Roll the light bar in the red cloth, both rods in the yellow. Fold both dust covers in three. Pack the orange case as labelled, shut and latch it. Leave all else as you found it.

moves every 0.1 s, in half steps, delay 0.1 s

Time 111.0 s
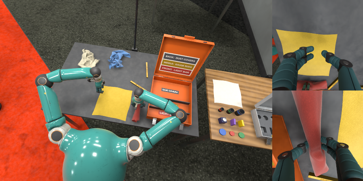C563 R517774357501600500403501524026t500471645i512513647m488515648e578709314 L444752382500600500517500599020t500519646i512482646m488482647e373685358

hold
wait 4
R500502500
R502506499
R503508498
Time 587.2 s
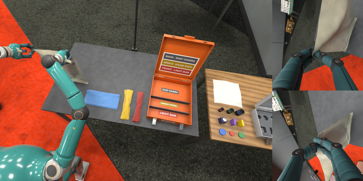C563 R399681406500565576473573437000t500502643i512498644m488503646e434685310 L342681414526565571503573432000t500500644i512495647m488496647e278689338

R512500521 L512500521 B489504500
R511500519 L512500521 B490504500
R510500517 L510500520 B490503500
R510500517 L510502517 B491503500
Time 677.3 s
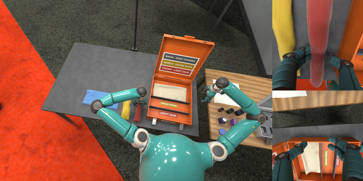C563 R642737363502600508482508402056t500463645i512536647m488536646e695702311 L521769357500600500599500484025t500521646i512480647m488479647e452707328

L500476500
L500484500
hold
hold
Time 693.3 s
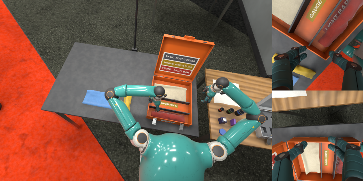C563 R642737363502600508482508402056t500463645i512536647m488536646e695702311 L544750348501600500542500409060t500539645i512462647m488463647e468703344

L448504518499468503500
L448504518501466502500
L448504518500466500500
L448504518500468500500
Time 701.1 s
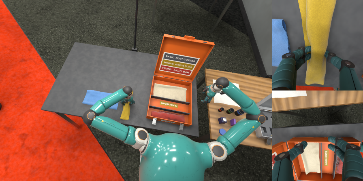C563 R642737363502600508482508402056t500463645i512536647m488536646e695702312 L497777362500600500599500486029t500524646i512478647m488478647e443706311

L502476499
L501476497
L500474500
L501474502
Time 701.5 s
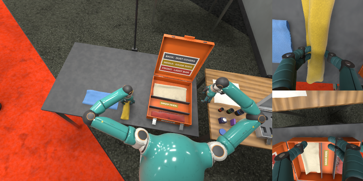C563 R642737363502600508482508402056t500463645i512536647m488536646e695702312 L497773361500600500599500486029t500524646i512478647m488478647e443706310

L502478499
L502486499
hold
hold
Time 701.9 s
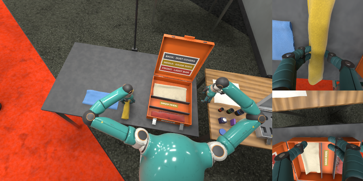C563 R642737363502600508482508402056t500463645i512536647m488536646e695702312 L497769362500600500599500486029t500524646i512478647m488478647e443705310

hold
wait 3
L502476499
L503456498500502500500
L504444500500504500500
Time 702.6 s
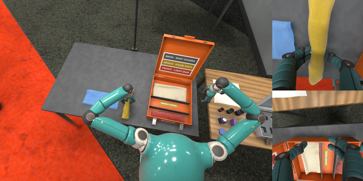C563 R642737363502600508482508402056t500463645i512536647m488536646e695702312 L497767362500600500599500486029t500524646i512478647m488478647e443705310

L504446500500504500500
L509448499499504498500
L514448501499506498500
L522452501500514500500
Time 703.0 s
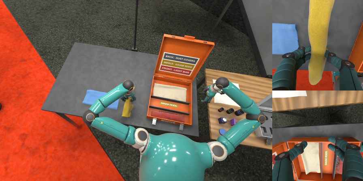C563 R642737363502600508482508402056t500463645i512536647m488536646e695702312 L499756362500600500598500483029t500524646i512478647m488478647e444704310

L531456500500522500500
L537458499500528500500
L539460500500528500500
L542464500500528500500
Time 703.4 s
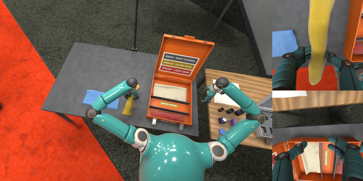C563 R642737363502600508482508402056t500463645i512536647m488536646e695702312 L506746362500600500593500464029t500524646i512478647m488478647e447705319

L543468502500528500500
L546476503500528500500
L546482503500528500500e527496540
L548488502500526500500
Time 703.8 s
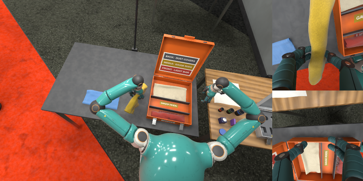C563 R642737363502600508482508402056t500463645i512536647m488536646e695702312 L515741362500600500585500448029t500524646i512478647m488478647e451705326

L549492503499526498500
L549496503499526498500
L549496503500526500500
L548494502500528500500
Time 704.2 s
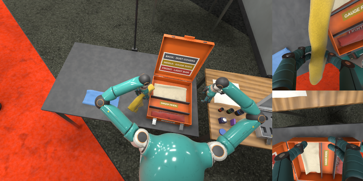C563 R642737363502600508482508402056t500463645i512536647m488536646e695702312 L525741363500600500573500432029t500524646i512478647m488478647e458705335

L548494502500528500500
L546494503500526500500
L549494503500526500500
L549494503502526499500e539496530
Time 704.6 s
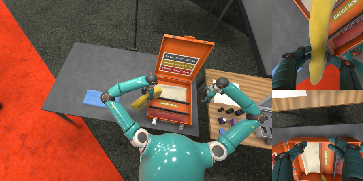C563 R642737363502600508482508402056t500463645i512536647m488536646e695702312 L535740363500600500558500419029t500524646i512478647m488478647e466706343

L549494503501526497500e535490523
L549494503499526498500e538484521
L550496502500526500500e542488524
L552496501500526500500e542492524
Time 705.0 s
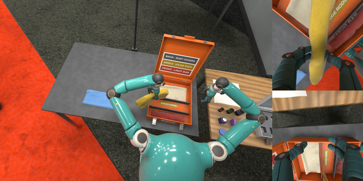C563 R642737363502600508482508402056t500463645i512536647m488536646e695702312 L546740364500600499541499409029t500524646i512478647m488478647e474704349

L555498502500526500500e546488521
L556498504502526499500e548482518
L556500504502526499500e548486518
L558500503500526500500e552494520
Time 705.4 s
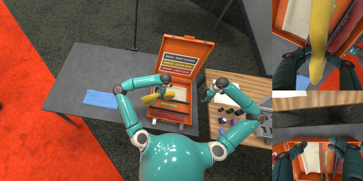C563 R642737363502600508482508402056t500463645i512536647m488536646e695702312 L559740365500600500520500402028t500524646i512478647m488478647e487701355

L558500503500526500500e555502521
L556500504500526500500e555502518
L556498504501526497500e553500515
L555500502501526497500e552502513
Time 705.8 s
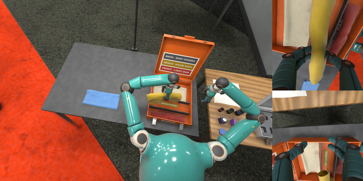C563 R642737363502600508482508402056t500463645i512536647m488536646e695702312 L570741366500600500503500400028t500524646i512479647m488478647e496702358

L552506501502526499500e548502510
L548512502500522500500
L540514501500516500500
L536520502500512500500
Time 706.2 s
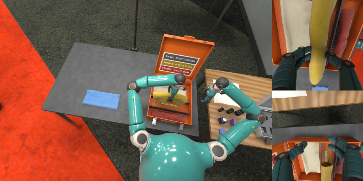C563 R642737363502600508482508402056t500463645i512536647m488536646e695702312 L581743366500600500486500401028t500523646i512479647m488478647e507702361

L532520499502512499500
L521512499
hold
L500496500
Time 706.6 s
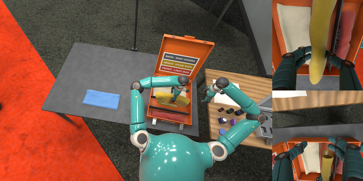C563 R642737363502600508482508402056t500463645i512536647m488536646e695702312 L586747366500600500479500402028t500523646i512479647m488478647e513705362

hold
hold
hold
hold
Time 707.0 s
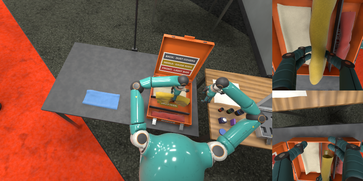C563 R642737363502600508482508402056t500463645i512536647m488536646e695702312 L586747366500600500480500402028t500523646i512479647m488478647e513705362

hold
L499502503498500501500
L501510506
L502514508498500501500
L502512508
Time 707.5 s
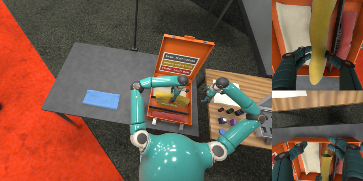C563 R642737363502600508482508402056t500463645i512536647m488536646e695702312 L586749367500600499480499402028t500523646i512479647m488478647e513706362

L501510509498500501500
L501512509
L501512506
L501512506
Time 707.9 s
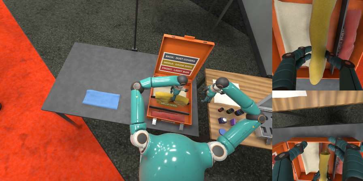C563 R642737363502600508482508402056t500463645i512536647m488536646e695702312 L587752369499600498480498402028t500523646i512479647m488478647e513708363

L500512504497500499500
L502514503
L501514502
L501512502
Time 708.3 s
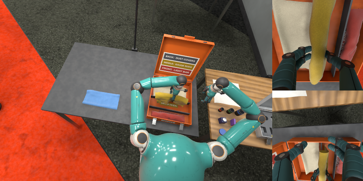C563 R642737363502600508482508402056t500463645i512536647m488536646e695702312 L587756370500600497480497402028t500523646i512479647m488478647e513710363

L500512500498500501500
L500512496
L498510492
L498508489498500501500
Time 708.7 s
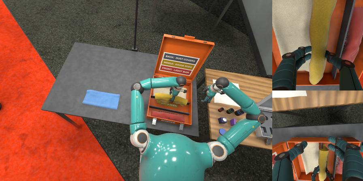C563 R642737363502600508482508402056t500463645i512536647m488536646e695702312 L587759369499600496480496402028t500523646i512479647m488478647e513712364

L496508486
L497508483
L497506483497500499500
L497506483
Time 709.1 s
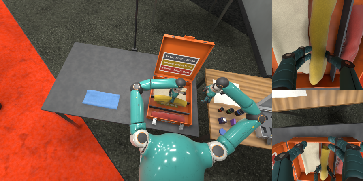C563 R642737363502600508482508402056t500463645i512536647m488536646e695702312 L586762366499600495480495402028t500523646i512479647m488478647e512713364

L497506483
L498506485
L498506485498500501500
L497506483
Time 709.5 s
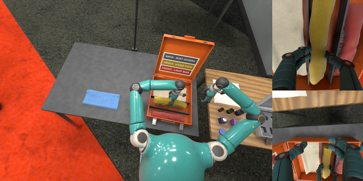C563 R642737363502600508482508402056t500463645i512536647m488536646e695702312 L586764363499600494480494402028t500523646i512479647m488478647e512714364

L497504483498500501500
L498504485
L499506487
L498508489
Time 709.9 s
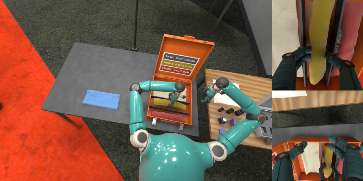C563 R642737363502600508482508402056t500463645i512536647m488536646e695702312 L585766360498600493480493402028t500523646i512479647m488478647e511715364

L498508492
L498508492
L499504494
hold
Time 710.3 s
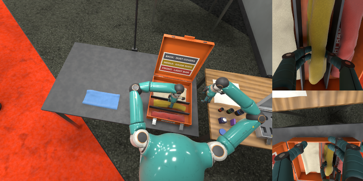C563 R642737363502600508482508402056t500463645i512536647m488536646e695702312 L585768358498600493480493402028t500523646i512479647m488478647e511717364

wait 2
L500498500
L500502500
L500504500
L502504499e500498500
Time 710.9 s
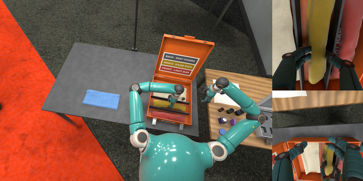C563 R642737363502600508482508402056t500463645i512536647m488536646e695702312 L584769358498600493480493402028t500523646i512479647m488478647e510717364

L501504497499500498500e497496499
L499504498
L500504500
L500504500
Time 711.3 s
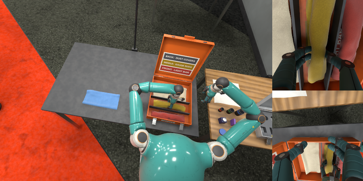C563 R642737363502600508482508402056t500463645i512536647m488536646e695702312 L585771358499600493480492402028t500523646i512479647m488478647e510718364

L500504500
L500504500
hold
hold
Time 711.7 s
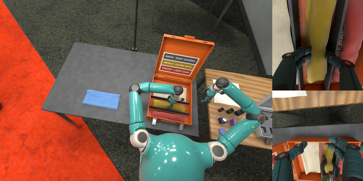C563 R642737363502600508482508402056t500463645i512536647m488536646e695702312 L585772358499600493480493402028t500523646i512479647m488478647e510718364

hold
L499500498t500471487i500522492m500522492
L501500497t500483494i500512496m500512496
L501498497t500498499i500500499m500501499
L501494497t500503500i500496500m500496500
L499492498t500504500i500496500
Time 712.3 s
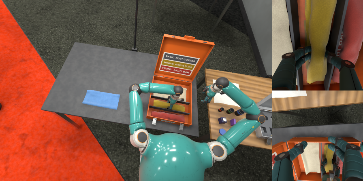C563 R642737363502600508482508402056t500463645i512536647m488536646e695702312 L585773357499600493480493402029t500524646i512478647m488477647e510719364

Li500496500
L500498500t500502500i500498500
L500498500
L500498500t500501500
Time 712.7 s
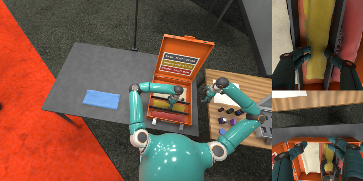C563 R642737363502600508482508402056t500463645i512536647m488536646e695702312 L585771357499600493480493402035t500526646i512474647m488474647e510718364

hold
Lt500501500
hold
Lt500501500
hold
L500498500
L500492500t500501500
L500484500
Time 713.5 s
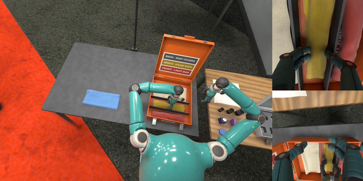C563 R642737363502600508482508402056t500463645i512536647m488536646e695702312 L585771357499600492480492402036t500527645i512474647m488474647e510718364

L500480500
L500480500
L499482498t500499500
L500484500501500502500
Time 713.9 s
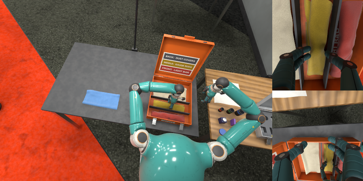C563 R642737363502600508482508402056t500463645i512536647m488536646e695702312 L585767357499600493480493402037t500528645i512474647m488474647e510716364

L500490500
L500496500
hold
hold
R484506508498500501500 L490478511502498499500t500508500i500492500m500492500
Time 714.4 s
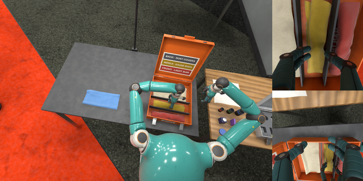C563 R642737363502600508482508402056t500463645i512536647m488536646e695702312 L584765357498600493480493402036t500527645i512474647m488474647e511715364

R468514517 L480458521503498498500t500510500i500490500m500490500
R461516521496500500500 L474452527505498497500
R463516520496500500500 L473458528504498500500
R463516520496500500500 L470464532504498500500
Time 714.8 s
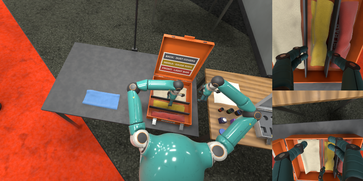C563 R635740367501600506482506402056t500463645i512536647m488536646e691703316 L580757362500600496481496402053t500536645i512465647m488465647e507711363

R463516520 L471472536
R460514519498498501500 L467480541502498499500
R460514519497496502500 L468482543503498501500
R460514519e468500529 L466484544503498501500e476488491
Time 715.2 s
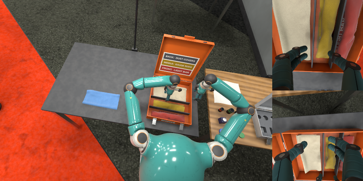C563 R626743371500600503483503401056t500463645i512536647m488536646e683705325 L573751371500600498483498401055t500537645i512464647m488464647e500709361

R461514521496498500500e465500528 L468482543503498501500
R461514521e465504528 L466482544
R465514519498498501500e470504523 L469486542502498499500
R478508511 L481490526
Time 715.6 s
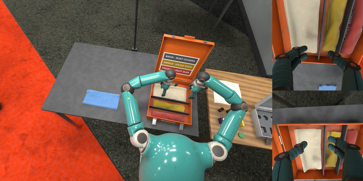C563 R619746375500600500484500401056t500463645i512536647m488536646e677705330 L567747379500600499484499401055t500537645i512464647m488464647e497707360

L494498509
R500498500500500500500 L500498500
hold
hold
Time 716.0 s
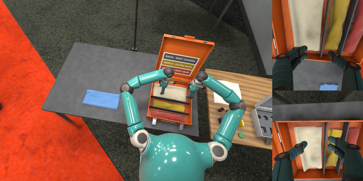C563 R617747376500600500485500401056t500463645i512536647m488536646e675705331 L565747381501600500485500401055t500537645i512464647m488464647e495707360

hold
hold
B499502500
B498505500
B497508500
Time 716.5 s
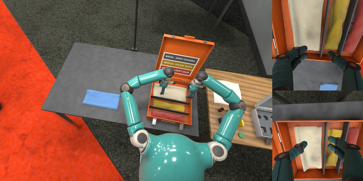C563 R616747376500600500485500401056t500463645i512536647m488536646e674705331 L564747381500600500485500401055t500537645i512464647m488464647e494707359

R497500499 B495510500
B494512499
B493514499
B493516500
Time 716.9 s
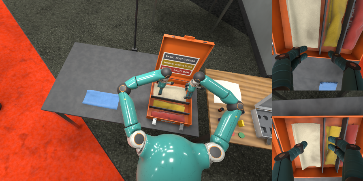C563 R611747374500600500484500401056t500463645i512536647m488536646e669705329 L559747380500600500484500401055t500537645i512464647m488464647e489707358

B491519500
B490521499
B489523499
B489525500
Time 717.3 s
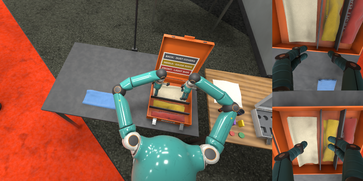C563 R603747372500600500484500401056t500463645i512536647m488536646e662705327 L551747377501600500484500401055t500537645i512464647m488464647e483707356

B488527500
B487529499
B486530499
B485532499
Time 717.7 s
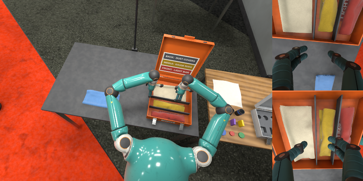C563 R589747368500600500484500401056t500463645i512536647m488536646e647705323 L537747373501600500484500401055t500537645i512464647m488464647e467707352

B484533499
B484535499
B483536499
B483537499
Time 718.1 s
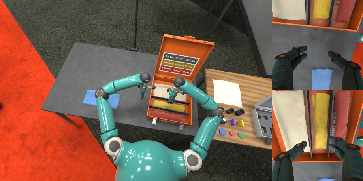C563 R574747363500600500484500401056t500463645i512536647m488536646e631705318 L522747369501600500484500401055t500537645i512464647m488464647e452707348

B482538499
B482539499
B482540499
B482541499
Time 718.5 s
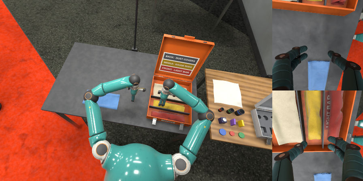C563 R559747359500600500484500401056t500463645i512536647m488536646e618705314 L507747365501600500484500401055t500537645i512464647m488464647e439707344

B481541499
B481541499
B481541499
B481540498
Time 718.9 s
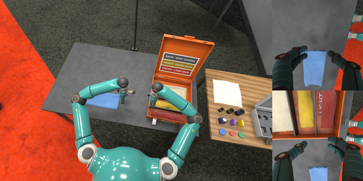C563 R540747353500600500483500401056t500463645i512536647m488536646e600705309 L488747360501600500483500401055t500537645i512464647m488464647e420707339

B481540498
B481540499
B482540499
B482539499
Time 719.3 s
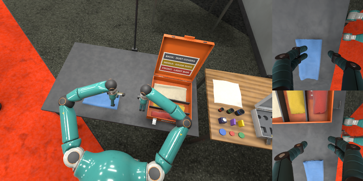C563 R522747348500600500483500401056t500463645i512536647m488536646e582705303 L470747355501600500483500401055t500537645i512464647m488464647e402707335

B482539499
B482538499
B483536499
B484535499
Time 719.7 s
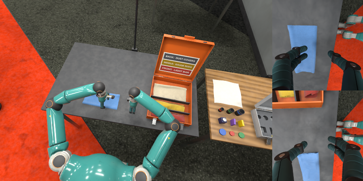C563 R503747343500600500483500402056t500463645i512536647m488536646e560705297 L451747349501600500482500402055t500537645i512464647m488464647e381707329

B485534499
B485532499
B486531499
B486529500
